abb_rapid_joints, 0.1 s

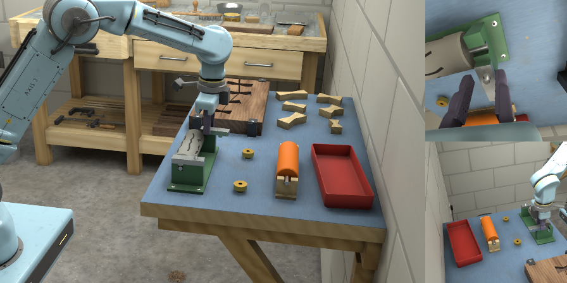R joints -33 30 0 82 -22 81 14, 516 303 77, -1 1 -100, 7 100 1, 31. Torso joints 370. Camera 683 -867 571, -12 90 -42, 99 15 3
MoveAbsJ [-33.2,29.5,0.3,82.5,-22.4,80.7,14.3], vmax, fine, tool0;
g_MoveTo 30.8;
Set_torso [369.6];

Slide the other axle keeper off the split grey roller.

MoveAbsJ [-33.3,28.9,0.3,80.2,-23.8,84.5,13.0], vmax, fine, tool0;
